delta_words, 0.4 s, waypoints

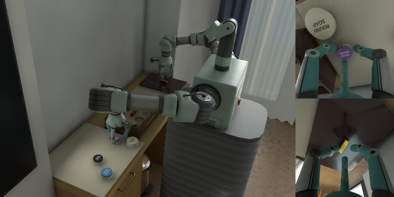R 156 914 1777, 0 100 0, 42 0 91, 32, tips 0 -24 147, 21 12 146, -20 12 147. L -108 947 1155, 1 100 0, -23 0 -97, 49, tips 0 32 146, 28 -16 147, -28 -16 147. Base. Camera 985, 3 52 85, 100 -5 0

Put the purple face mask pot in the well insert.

R right 0 open 1t500500501i501501500m501500499 L right 0 close 11t500496500i495502500m504503500 B500500500
